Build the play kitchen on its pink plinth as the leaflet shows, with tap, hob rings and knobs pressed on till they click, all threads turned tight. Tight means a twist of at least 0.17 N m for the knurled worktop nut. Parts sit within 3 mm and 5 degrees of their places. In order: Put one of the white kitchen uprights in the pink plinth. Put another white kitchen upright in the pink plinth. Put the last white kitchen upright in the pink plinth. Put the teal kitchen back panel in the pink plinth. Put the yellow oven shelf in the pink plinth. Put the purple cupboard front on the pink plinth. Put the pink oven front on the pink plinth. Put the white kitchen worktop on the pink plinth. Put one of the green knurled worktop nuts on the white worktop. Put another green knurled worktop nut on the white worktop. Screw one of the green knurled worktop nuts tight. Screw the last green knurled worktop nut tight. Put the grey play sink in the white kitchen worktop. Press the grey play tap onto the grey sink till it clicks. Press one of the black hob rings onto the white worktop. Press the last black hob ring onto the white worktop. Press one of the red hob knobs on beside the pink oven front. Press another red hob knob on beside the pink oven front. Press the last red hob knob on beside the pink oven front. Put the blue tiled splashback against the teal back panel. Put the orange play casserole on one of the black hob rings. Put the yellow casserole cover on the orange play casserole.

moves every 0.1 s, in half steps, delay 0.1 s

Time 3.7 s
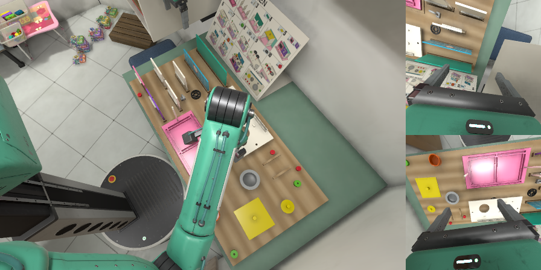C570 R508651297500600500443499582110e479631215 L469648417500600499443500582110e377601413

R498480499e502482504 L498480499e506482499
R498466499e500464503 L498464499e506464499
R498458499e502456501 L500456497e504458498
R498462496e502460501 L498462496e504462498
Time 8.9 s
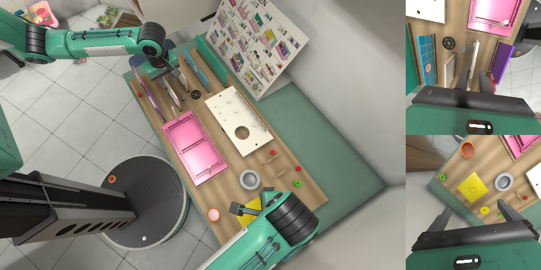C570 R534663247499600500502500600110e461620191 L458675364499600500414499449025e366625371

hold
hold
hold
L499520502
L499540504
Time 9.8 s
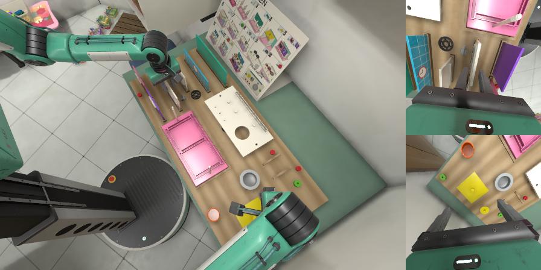C570 R534663247499600500502500600110e461620191 L458683364499600499414499449025e365626369

L498502499
hold
hold
L497492500
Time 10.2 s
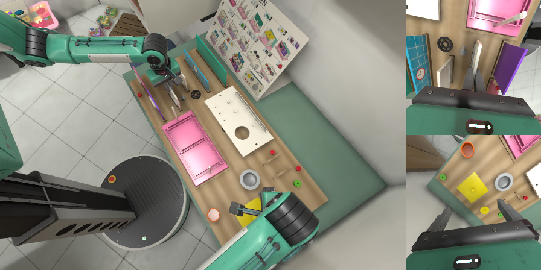C570 R534663247499600500502500600110e461620191 L458685364500600500414500449005e365626368

L497464500
L498430499e504492518
L501408496500502500500e512490521
L504402488499508502500e522492517
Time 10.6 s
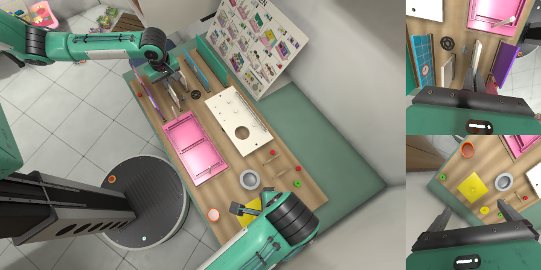C570 R534663247499600500502500600110e461620191 L458677364500600500414500449005e365625370

L516420465499520502500e537494510
L530446440498534499500
L543472417498550499500
L553492400497560500500
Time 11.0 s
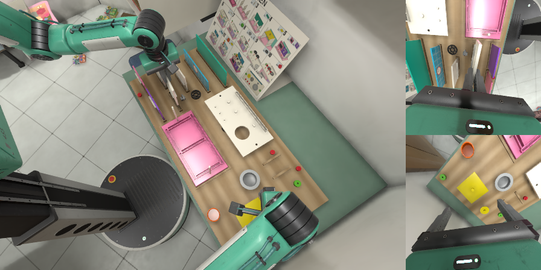C570 R534663247499600500502500600110e461620191 L462660357500600499407500463005e372624372

L555500394497562500500
L556498392497562500500e584488478
L555498394497562500500e588484476
L554498395496562499500e587482468
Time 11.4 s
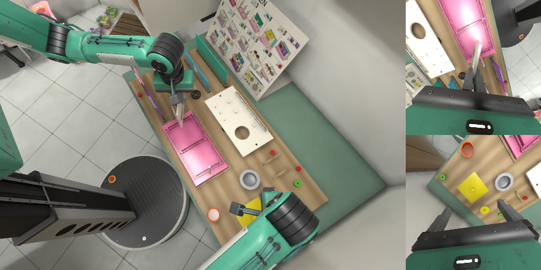C570 R534663247499600500502500600110e461620191 L475659334499600498400499510005e390622368

L554498395496562499500e586478459
L554498395497564500500e588472453
L554498395497564500500e589468449
L551500399497560500500e583464443
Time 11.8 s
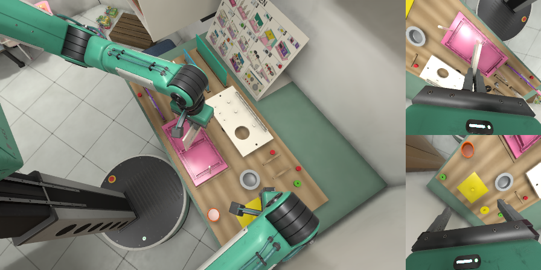C570 R534663247499600500502500600110e461620191 L487659310497600498417499556005e409617359

L543508412497552500500e569466445
L533520432497540500500
L519548462498524499500
L506572485498510499500e512494481
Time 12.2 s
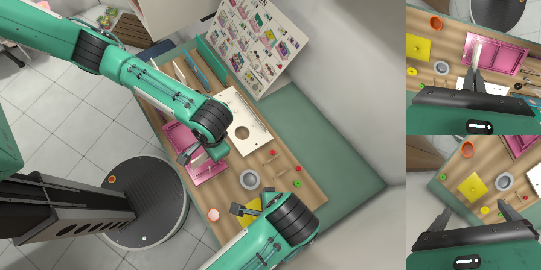C570 R534663247499600500502500600110e461620191 L498662291495600498445499584005e425610347

L498570496e510492497
L497550500e507494498
L496524502
L496506502
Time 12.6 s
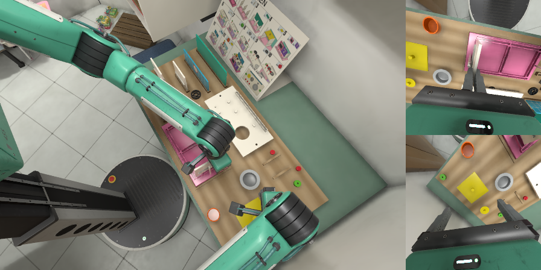C570 R534663247499600500502500600110e461620191 L499676288495600498449500586005e427609344

hold
L497498500
hold
L499502502
L499506502
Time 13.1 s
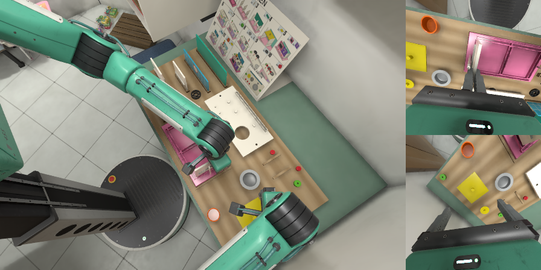C570 R534663247499600500502500600110e461620191 L499677288495600497449500586005e426609344

L497508500
L496508502e509492504
L500504503e514486508
L502500504e514488505
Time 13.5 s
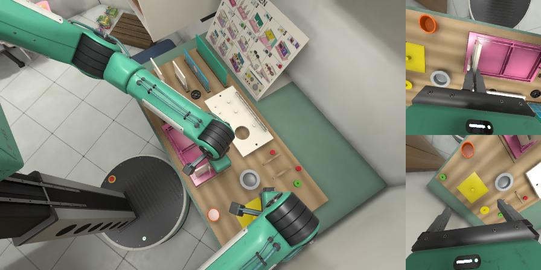C570 R534663247499600500502500600110e461620191 L499679289495600498449499586005e427609344

L499502502502500497500e506494502
L496506499504500495500
L494508498503500492500
L493508500502500494500
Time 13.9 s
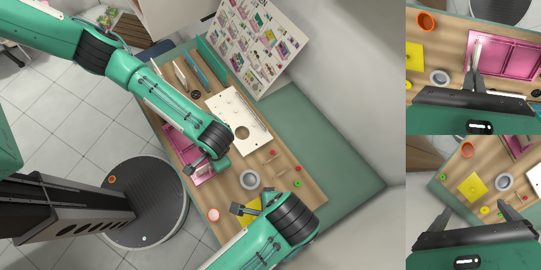C570 R534663247499600500502500600110e461620191 L500680289497600499449499586005e428608345

L493504500
L496502499
L497502500500500500500
hold
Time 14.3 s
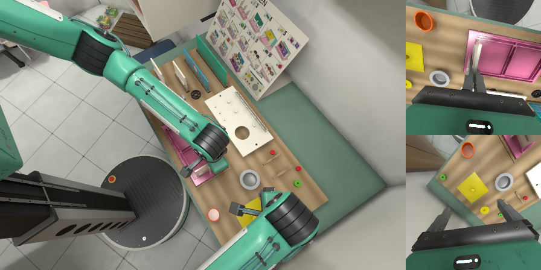C570 R534663247499600500502500600110e461620191 L499681289500600500449500586005e427609346

L497502500500500500513
hold
hold
hold
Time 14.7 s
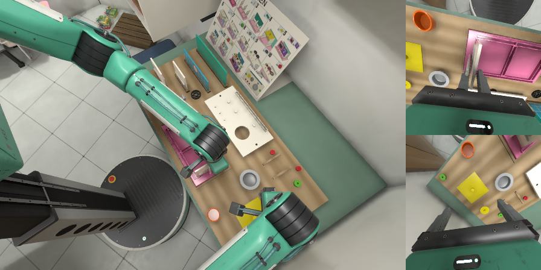C570 R534663247499600500502500600110e461620191 L499682289500600501449500586018e427609345

L496490499
L497462500
L499432502
L495424506500498500500
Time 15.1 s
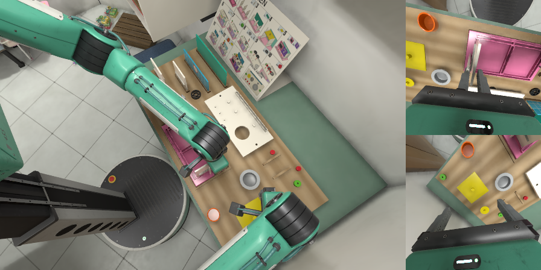C570 R534663247499600500502500600110e461620191 L499676288500600500449500586018e427608347

L490434517500492500500
L479458547500478500500e485500546
L470482580500464500503e465510564
L462496604499454502500e445520569
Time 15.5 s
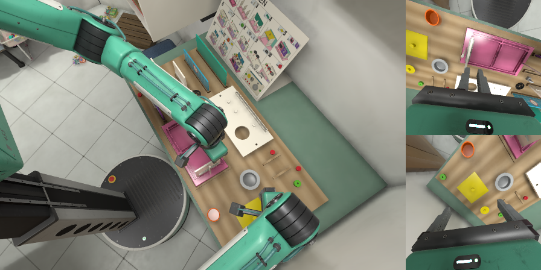C570 R534663247499600500502500600110e461620191 L496665296500600500439500579018e426608355

L458500616499448502500e434522571
L455500619500446500500e429518567
L457498618501446498500e427512563
L455500616500446500500
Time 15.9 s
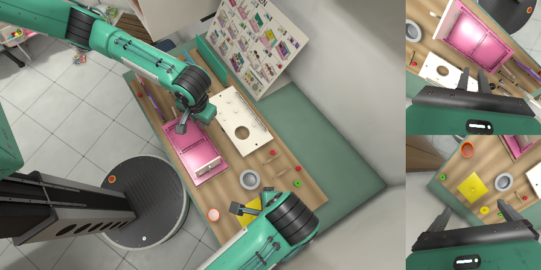C570 R534663247499600500502500600110e461620191 L487665321500600500413500549021e411612371

L457500618500448500500
L457498618502448501503
L457498618502446501500e434498545
L458500616500446500500e435494543
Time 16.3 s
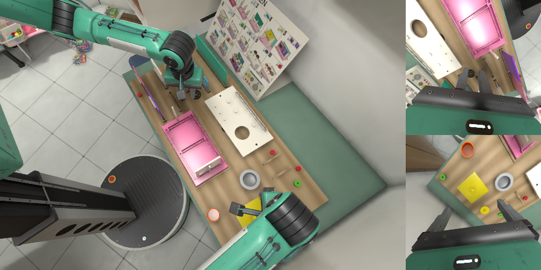C570 R534663247499600500502500600110e461620190 L478665347500600500400500510024e394614382

L457500618500448500500e437492537
L457498618501448498500e440492533
L457502613501448498500e444492528
L466518595500456500500
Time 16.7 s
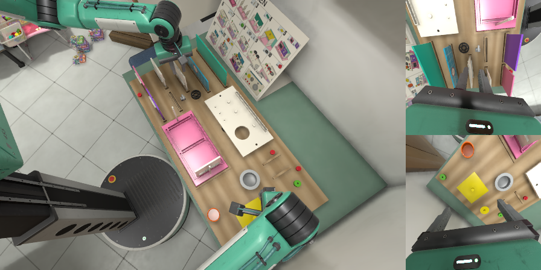C570 R534663247499600500502500600110e461620190 L469665374500600500405500469024e379612391

L474534571500468500503
L484544541502482501500
L492544517502492501500
L496526505
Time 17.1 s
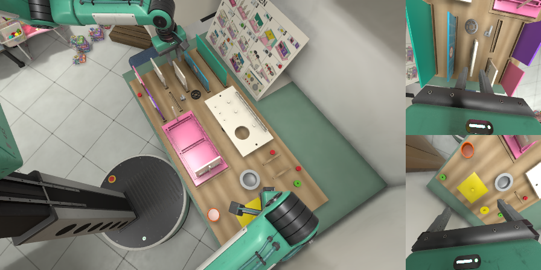C570 R534663247499600500502500600110e461620190 L465673387500600500414499450027e372612393

L497506500501500498500
hold
hold
hold
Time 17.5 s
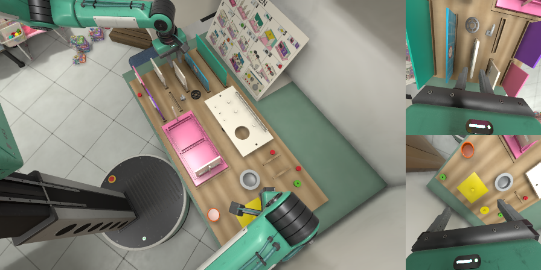C570 R534663247499600500502500600110e461620190 L465675387500600500414500449027e371613392

hold
L500520500
L500540500
L498540499
L498530499
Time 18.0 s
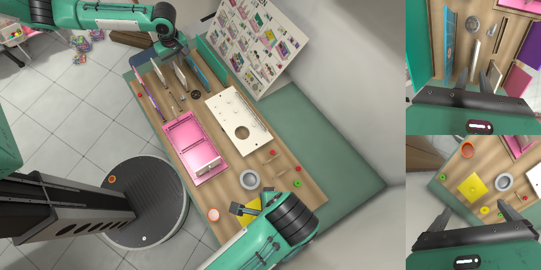C570 R534663247499600500502500600110e461620191 L465680387500600500414500449027e372614390

L497520498
L498508499500500500473
hold
hold
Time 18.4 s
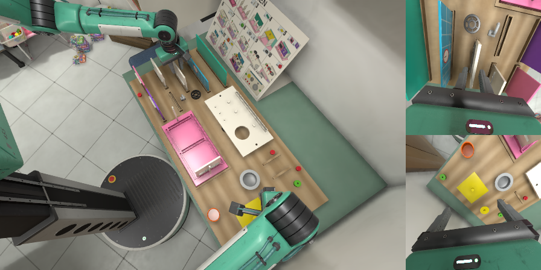C570 R534663247499600500502500600110e461620191 L465685387500600500414500449025e373615389

hold
L498494499
L497466500e499490514
L497440498e496484522
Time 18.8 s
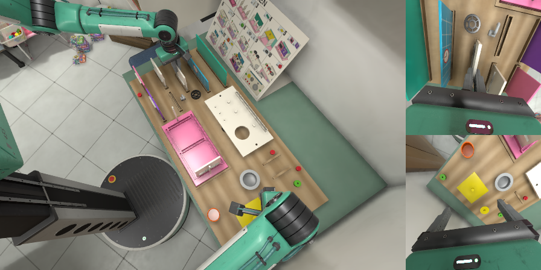C570 R534663247499600500502500600110e461620190 L465684387500600500414500449005e373615389

L500436490500506500500
L504448475500516500500
L513470442498534499500
L523490412497552500500
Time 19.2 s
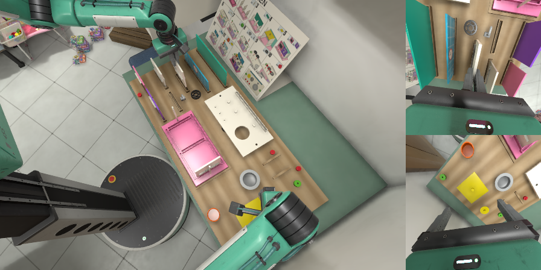C570 R534663247499600500502500600110e461620190 L465672385500600500411500454005e372612392

L528498393497562500500
L528498386497568500500e553502483
L529498384497568500500e560500480
L528498386497568500500e565500474
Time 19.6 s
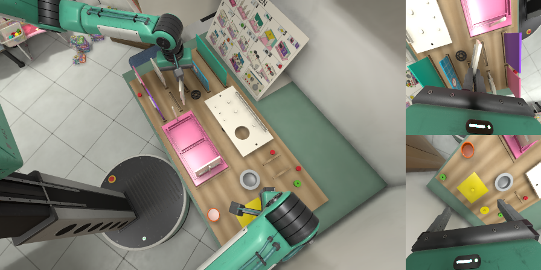C570 R534663247499600500502500600110e461620191 L471671363500600499400500499005e382613389

L527498385497570500500e567500468
L528498386497570500500e572496464
L528498386497568500500e574494458
L529498389497566500500e575492454
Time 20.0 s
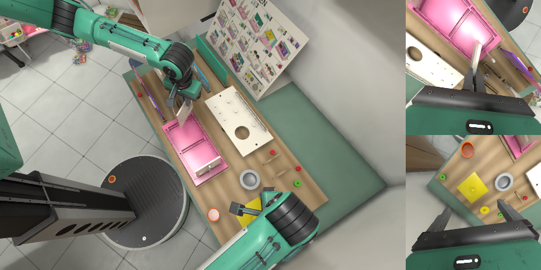C570 R534663247499600500502500600110e461620191 L478671337498600498414500550005e396613382

L523504402499558502500
L516510422499548502500
L509522452497530500500
L503530480497514500500
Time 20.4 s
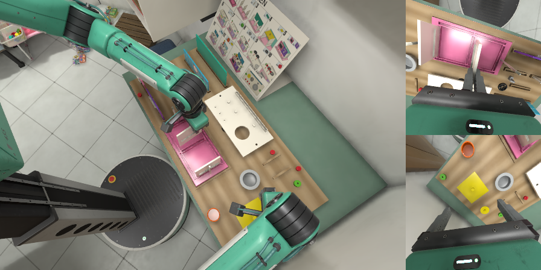C570 R534663247499600500502500600110e461620190 L484672315496600498444499583005e411612372

L498522496
hold
hold
hold
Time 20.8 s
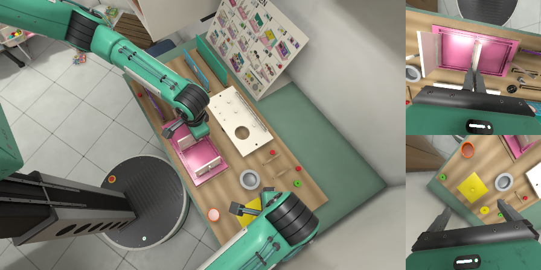C570 R534663247499600500502500600110e461620191 L485677313495600497450500586005e412612369

L498502499
L500506500500498500500
L499510502
L496510502
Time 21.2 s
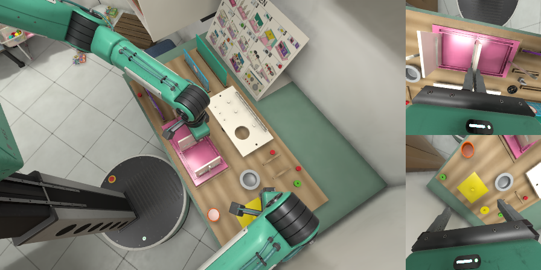C570 R534663247499600500502500600110e461620191 L485678312495600497449500586005e412612368

L499506502
L502502504501500498500
L500502503502500497500
L496506499502500494500
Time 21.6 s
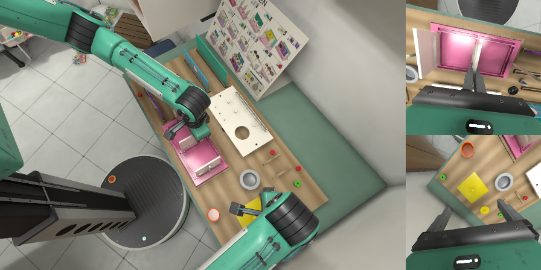C570 R534663247499600500502500600110e461620191 L485680313495600498449500586005e412613368

L494508498503500492500
L494508498504500495500
L496504499502500497500
hold
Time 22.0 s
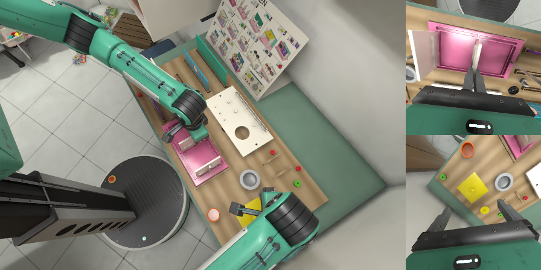C570 R534663247499600500502500600110e461620191 L485681313500600500449500586005e411613368

hold
hold
L497502500500500500513
hold
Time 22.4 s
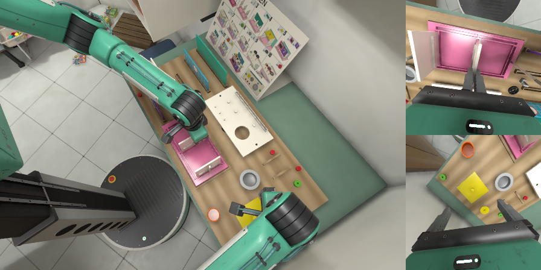C570 R534663247499600500502500600110e461620191 L485682312500600500449500586006e411613368

hold
hold
L496494499
L496468499
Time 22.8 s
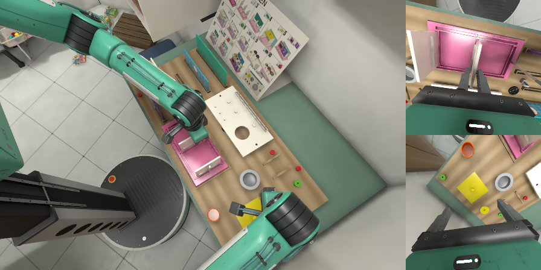C570 R534663247499600500502500600110e461620191 L485682312500600500449499586018e411614368

L496438502500498500500e507486520
L491432516500492500500e501486528
L480444533500482500500e485492534
L464466561500466500500
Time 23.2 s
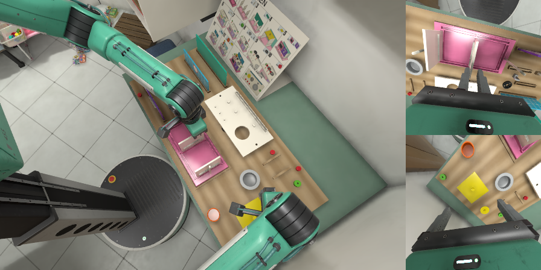C570 R534663247499600500502500600110e461620191 L483670315500600500445500583018e411612372

L451486585500454500503
L444498598500446500500
L440500603500442500500
L441500605500442500500e414500548
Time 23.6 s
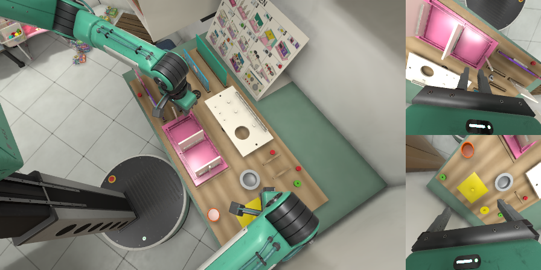C570 R534663247499600500502500600110e461620191 L473667333500600500419500558021e397613382

L442500604500442500500e415494546
L443500602500442500500e415492536
L442500604500442500503e416490532
L442498604500442500500e418486529
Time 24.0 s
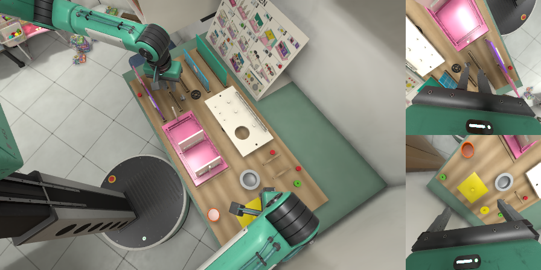C570 R534663247499600500502500600110e461620190 L461667357500600500401500516021e377613391

L440498603500442500503e424484525
L443498602500442500500e426480522
L445502599500444500500e433480519
L452512584500452500500
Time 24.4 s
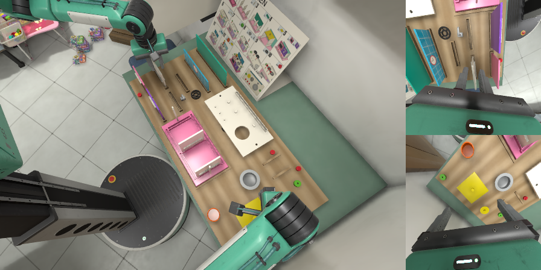C570 R534663247499600500502500600110e461620191 L448667380500600499404500472025e358609397

L462522564502464501500
L477532538502478501500
L490538517501490498500
L498524503
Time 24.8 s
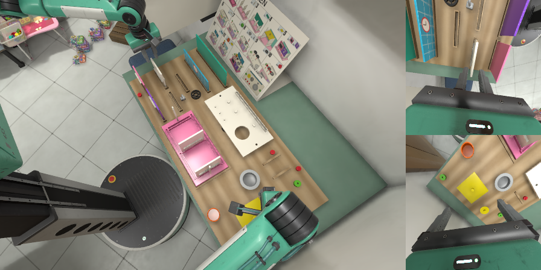C570 R534663247499600500502500600110e461620191 L441673392500600499414499449025e349607398

L498506499
hold
hold
L498518499
L500538500
